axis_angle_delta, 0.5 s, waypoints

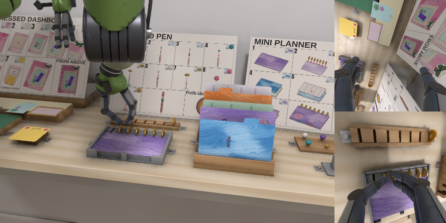R 511 -34 54, 12 -26 -96, 17 -94 28, 10, tips 0 -14 145, 12 13 147, -12 13 147. L 636 218 247, 0 -9 -100, 93 36 -3, 126, tips 0 75 145, 12 -74 147, -12 -74 147. Base. Camera -339 -434 434, 89 28 -35, 31 -95 3

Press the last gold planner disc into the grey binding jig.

right position: 11.3 -12.0 0.8; rotation: 0.95 0.01 -0.32 7.8; gripper: 1.3; thumb: 0.0 -0.1 0.1; index: 0.0 0.1 0.0; middle: 0.0 0.1 0.0
left position: 0.0 -0.1 0.0
base: 0.0 0.0 0.0
